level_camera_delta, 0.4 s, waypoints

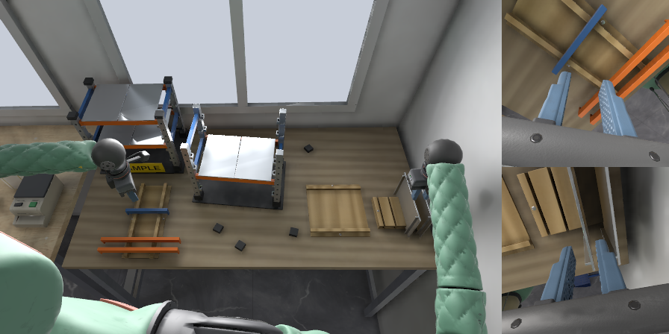R 510 916 546, 9 100 0, 100 -9 -1, 24. L -416 916 571, 0 100 1, 42 0 -91, 32. Base. Camera 1107, -2 81 59, 100 3 0

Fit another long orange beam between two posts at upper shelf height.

R500500500500500500500 L437583406499551500500 B500500500
